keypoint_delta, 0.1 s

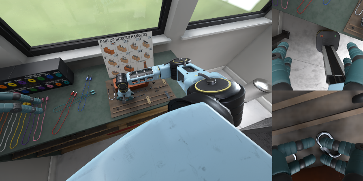R -78 622 307, 0 100 -1, -100 0 -6, 7, tips 19 -12 110, 19 12 109, -19 12 109, -19 -12 109. L -342 251 62, 0 100 0, 81 0 59, 112, tips 19 66 131, 19 -66 131, -19 -66 131, -19 66 131. Base. Head -36 58. Camera 630, 0 85 52, 100 0 0

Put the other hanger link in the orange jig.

R499506499501500502501500502i500500500m500500500r500500501 L500500500500500500500500500 B500500500
